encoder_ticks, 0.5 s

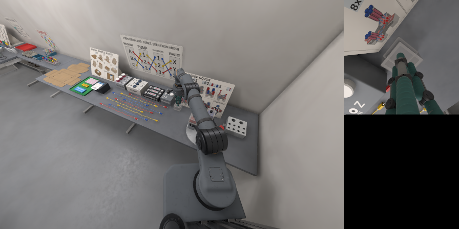R joints 3 -13 79 31 -25 84 21, 730 76 866, 0 -1 -100, -59 -81 1, 19. Torso joints 805. Base. Camera 15 165 1632, 61 -3 -79, -5 -100 0
2083,1904,2942,2397,1767,3002,2292,19,805,0,0,2048

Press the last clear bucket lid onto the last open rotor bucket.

2082,1905,2893,2416,1752,3041,2277,12,806,0,0,2048
